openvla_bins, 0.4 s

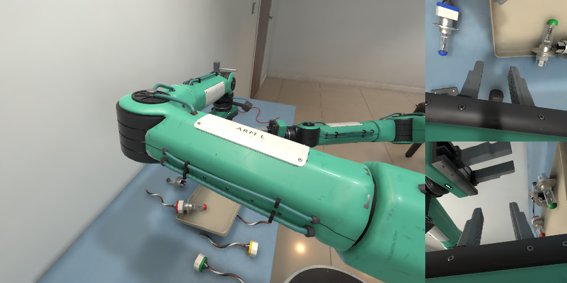R 126 -15 698, -100 3 -2, 1 84 54, 38. L 48 -22 759, 10 79 61, -66 51 -55, 36. Camera 1353, -1 -79 -62

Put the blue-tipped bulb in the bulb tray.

118 127 128 128 128 128 89 66 159 91 114 121 108 84
